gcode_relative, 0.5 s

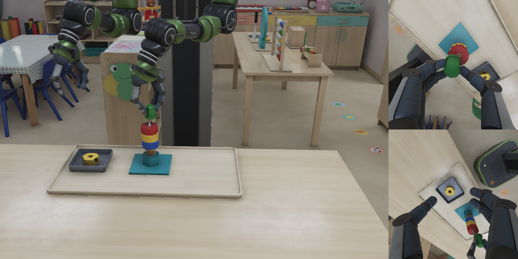R 493 -341 253, 0 0 -100, -87 49 1, 63, tips 0 -41 146, 12 39 147, -12 39 146. L 538 -84 207, -5 5 -100, 68 -73 -7, 20, tips 0 19 145, 12 -20 146, -12 -17 146. Base. Camera 1701 101 671, -91 -3 -42, -4 100 1

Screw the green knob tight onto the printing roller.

T1 G91 G1 X0.3 Y0.4 Z0.1 A0.0 B0.0 C0.0 S62.9
T2 G91 G1 X7.6 Y-2.2 Z-9.0 A0.0 B-0.3 C0.0 S5.4
